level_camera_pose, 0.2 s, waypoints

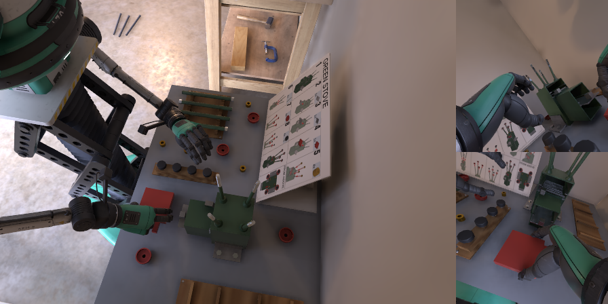R -210 842 274, 7 92 38, 98 1 -20, 84, tips 15 -1 126, 23 98 126, 7 98 126, -10 43 56, -22 42 51. L -75 756 403, 52 42 -74, -24 91 35, 60, tips 15 -9 124, 21 -85 126, 4 -85 125, -12 -85 122, -27 -87 110. Base. Camera 883, 2 87 49, 100 -2 0
R448710318507592538598501480084t500500500i500500500m500500500r500500500l500500500 L481689351552542426476591535060t500500500i500500500m500500500r500500500l500500500 B500500500

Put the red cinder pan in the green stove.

R448710318507592538598501480069t503545497i498475502m500477499l501499501 Lt500501500m500499500
